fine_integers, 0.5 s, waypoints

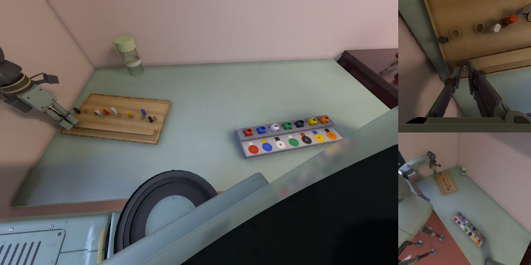R 695 262 48, 0 0 -100, -72 -69 0, 17. Base. Head -27 57. Camera 218 -32 427, 48 -24 -84, -45 -89 0
69482,26204,4792,28897,-12266,25,1664,0,0,0,-4687,9985

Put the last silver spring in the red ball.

69482,26204,4592,28848,-12379,74,768,4,16,-3,-4645,9996
